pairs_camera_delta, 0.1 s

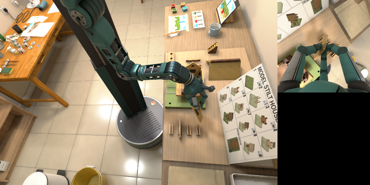R 291 70 808, 34 83 44, -93 38 -1, 3, tips 0 -13 153, 7 4 150, -7 4 150. Base. Camera 975, -20 -51 -83

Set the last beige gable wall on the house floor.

position x=-8 y=-42 z=-7 rotation rx=-3.5 ry=-8.7 rz=-14.2 grip=-3 thumb thumb_x=+0 thumb_y=+14 thumb_z=-7 index index_x=-12 index_y=-7 index_z=-8 middle middle_x=+11 middle_y=-6 middle_z=-7 | base forward=+0 left=+0 turn_left=+0.0
